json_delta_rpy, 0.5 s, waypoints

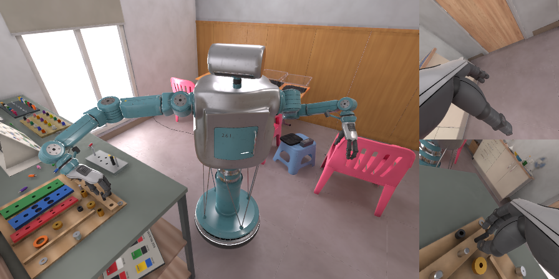R 384 -551 63, 1 6 -100, 25 97 6, 24, tips 15 28 124, 24 67 125, 6 66 125. L 145 540 51, 0 0 -100, -100 0 0, 96, tips 15 12 123, 21 -106 124, 4 -106 125. Base. Camera 951 -137 676, -83 2 -56, 3 100 -1

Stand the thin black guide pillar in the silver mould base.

{"right": {"position": {"x": 0.0, "y": 0.0, "z": -6.0}, "grip": 0.17, "thumb": {"thumb_x": 0.0, "thumb_y": 4.0, "thumb_z": 0.0}, "index": {"index_x": 0.0, "index_y": -4.0, "index_z": 0.0}, "middle": {"middle_x": 0.0, "middle_y": -5.0, "middle_z": 0.0}}, "base": {"forward": 0.0, "left": -0.1, "turn_left": 0.0}}
